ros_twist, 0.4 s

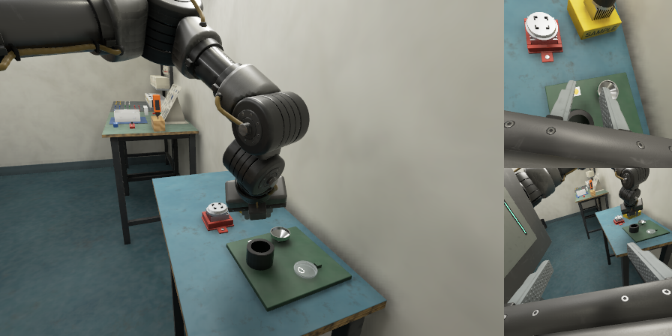R 331 -69 306, -15 96 -22, 99 15 -2, 110. L 520 529 100, 22 60 -77, 98 -17 14, 36. Camera 385 27 391, 22 92 -34, 98 -21 5

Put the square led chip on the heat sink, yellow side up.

right_twist: {linear: {x: 0.000, y: 0.000, z: 0.000}, angular: {x: 0.00, y: 0.00, z: 0.00}}
right_gripper: {position: 0.110}
left_twist: {linear: {x: 0.005, y: 0.018, z: -0.072}, angular: {x: -0.07, y: 0.23, z: 0.66}}
left_gripper: {position: 0.036}
